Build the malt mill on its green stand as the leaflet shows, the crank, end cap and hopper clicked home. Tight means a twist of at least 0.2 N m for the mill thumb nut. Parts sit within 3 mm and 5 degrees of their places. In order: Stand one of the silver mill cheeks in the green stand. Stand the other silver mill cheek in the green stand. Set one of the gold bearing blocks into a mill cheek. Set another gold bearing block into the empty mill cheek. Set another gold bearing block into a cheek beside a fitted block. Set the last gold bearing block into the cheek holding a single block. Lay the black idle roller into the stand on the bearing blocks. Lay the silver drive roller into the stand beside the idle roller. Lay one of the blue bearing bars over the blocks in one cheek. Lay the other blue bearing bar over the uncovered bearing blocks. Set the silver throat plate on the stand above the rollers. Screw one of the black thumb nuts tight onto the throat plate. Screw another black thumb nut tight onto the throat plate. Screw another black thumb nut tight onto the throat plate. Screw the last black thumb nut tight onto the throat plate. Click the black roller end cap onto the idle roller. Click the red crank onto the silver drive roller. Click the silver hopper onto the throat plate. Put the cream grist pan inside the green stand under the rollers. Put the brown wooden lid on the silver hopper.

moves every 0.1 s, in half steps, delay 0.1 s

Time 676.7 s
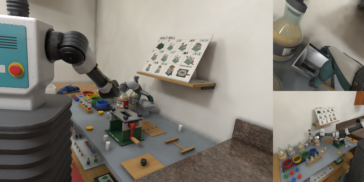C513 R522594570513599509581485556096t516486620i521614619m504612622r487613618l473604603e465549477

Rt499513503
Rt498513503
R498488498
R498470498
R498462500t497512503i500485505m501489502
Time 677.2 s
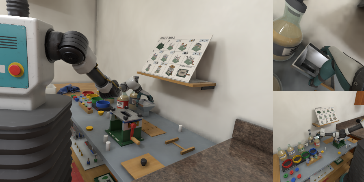C513 R521594570512599509581485556096t517487621i521614619m504612622r487612618l472605602e466550476

R498468498
R498482496t496512502
hold
Rt495511502i500484505
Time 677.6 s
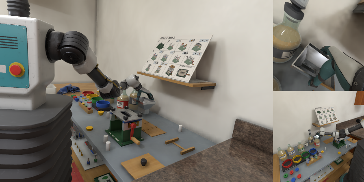C513 R522589570513599509581484556096t516487621i521614619m504612622r488613618l472605602e466549476

hold
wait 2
R498492498t496510502m501488502r500493502
hold
hold
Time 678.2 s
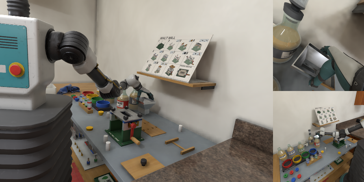C513 R522589570513599509581484556096t515486621i521614619m504612622r488613618l472605602e466549476

hold
R489484483498506496500
R480472465494512492500
R469454442487516487500
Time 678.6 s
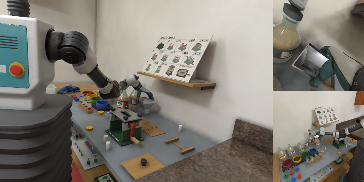C513 R520587567515599507583483553096t515486621i521614619m504612622r488613618l472605602e466552475

R462438426481512481500
R446434425477494479500
R432440432475474479500
R425454440473456483500t496509502i499483505m501487502r501492503
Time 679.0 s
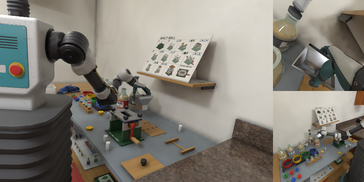C513 R511576554528596495579480558096t515486621i521614619m504612622r488613618l472605602e463560467

R421462442473448487500
R415468447473444491500
R409466455478446495500r500491503
R401454481488456507500
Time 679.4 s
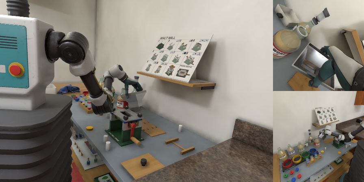C513 R496570544537592491553487584096t515485621i521614619m505611623r488612619l472605602e459567459

R398440512503472520500
R400426538514488531500
R411422551518502537500
R423426556516514541500
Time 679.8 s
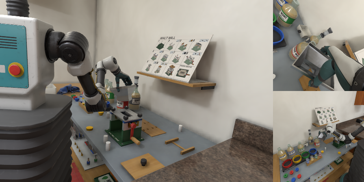C513 R476558550521598501545490589096t515485621i521614619m504611623r487612619l472605602e449564467

R435440552512522541500
R450460541508522536500
R465474528505518526500
R481486515503510516500
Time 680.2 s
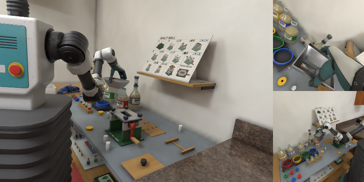C513 R466550559498600505558497581096t515485621i521614619m504611623r487612619l472605602e443555477

hold
R498494498
hold
hold
B498501497
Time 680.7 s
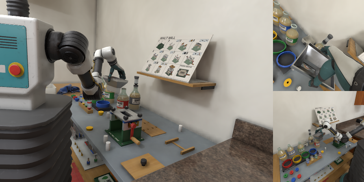C513 R465550560495600506560498580096t515485621i521614619m504611623r487612619l472605602e443554478

Rt497510502i500483505r501491503 B492506487
B483512472
B474519458
B466524446
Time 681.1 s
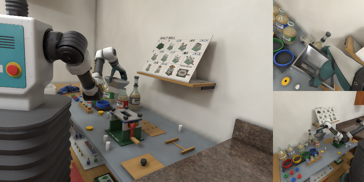C513 R469550554495600506563499578096t516485621i521614619m504611623r488612619l472605602e443555472

B460529436
B457532430
B456533427
B455534426
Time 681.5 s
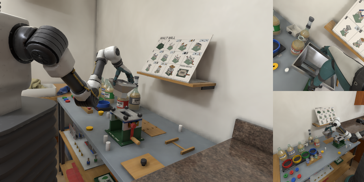C513 R483549515497600507578498563096t516486621i522614619m505611623r488612619l472605602e441555438

B457532429
B461529436
B466525444
B474519458
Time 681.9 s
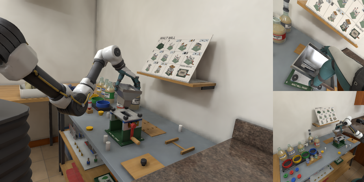C513 R489549476498600508589498546096t516486621i522614619m505611623r488612619l472605602e434554410

B482513471
B491506485
hold
hold
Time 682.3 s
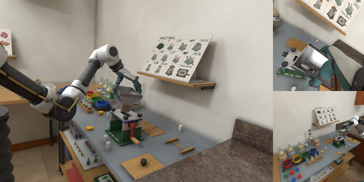C513 R490549462499600508592498539096t516486621i522614619m505611623r488612619l472605602e431554403

Rt497511502
hold
hold
hold
